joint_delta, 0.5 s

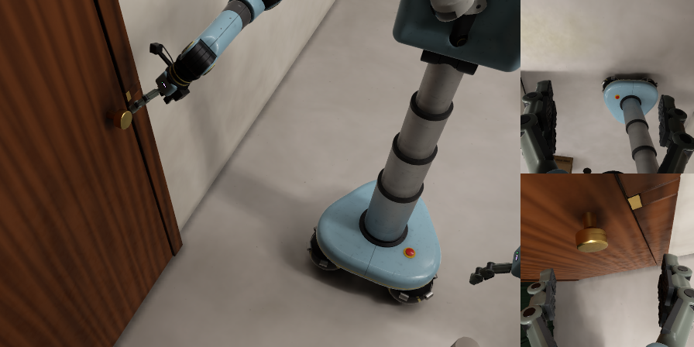R joints 1 55 90 13 -77 -71, 423 -696 1030, 23 -65 -73, -92 11 -38, 104. L joints 53 0 62 0 -115 0, 614 241 1106, 0 0 -100, 0 -100 0, 104. Torso joints 607. Camera 1131 -18 1934, -55 -26 -79, -43 90 0

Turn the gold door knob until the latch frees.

R534457452417533417500 L500500499500500500500
